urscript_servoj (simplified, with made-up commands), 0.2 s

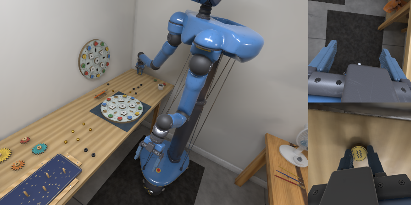R joints 74 28 61 -4 -84 40, 216 -735 19, -4 -10 -99, -92 40 0, 33. L joints 44 -7 133 -1 -94 1, 356 487 187, 36 38 -85, 72 -70 0, 94. Torso joints 774. Base. Camera 499 886 880, -24 -76 -61, -97 19 15
right: servoj([1.2859, 0.4807, 1.0702, -0.0699, -1.4662, 0.6972])
right: rq_move(166)
left: servoj([0.7666, -0.1294, 2.3152, -0.0183, -1.6349, 0.0236])
left: rq_move(0)
set_torso([0.774])
set_base([0.000, 0.000, 0.0000])

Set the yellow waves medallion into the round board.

right: rq_move(210)
set_base([0.000, 0.000, 0.0005])
